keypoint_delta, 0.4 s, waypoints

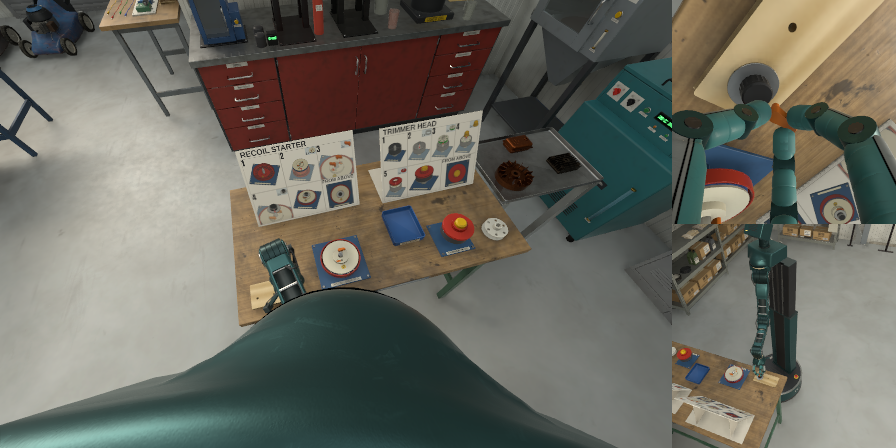R -161 843 298, -18 92 34, -45 -38 81, 13, tips 0 -21 152, 10 6 152, -10 6 152. Base. Camera 918, 0 86 52, 100 0 0

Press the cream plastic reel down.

R559484524519490530516503497t500507497i490493494m510494494 B500500500
